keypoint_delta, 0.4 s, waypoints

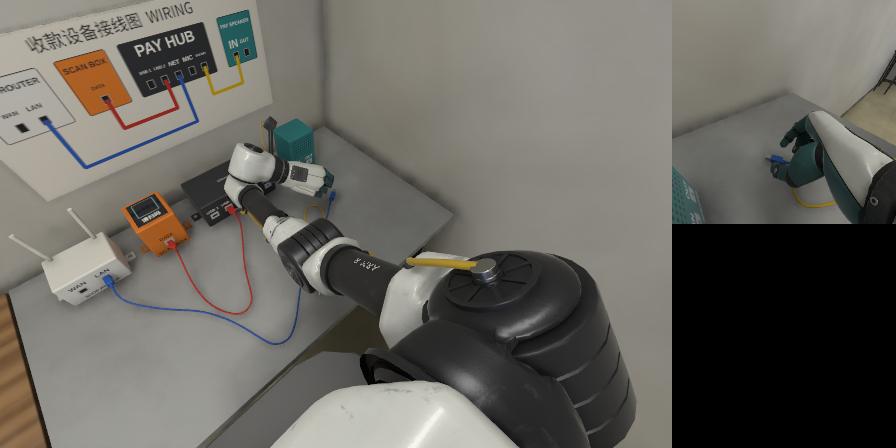R -33 585 598, 29 82 50, 94 -15 -30, 16, tips 15 25 125, 15 68 125, 6 44 75, -10 40 66, -22 39 60. Base. Head -43 52. Camera 662, 1 79 61, 100 -1 0

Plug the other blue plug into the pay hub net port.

R530556499495500501495500503t500500500i500500500m500499499r500500500l500500500 B500500500
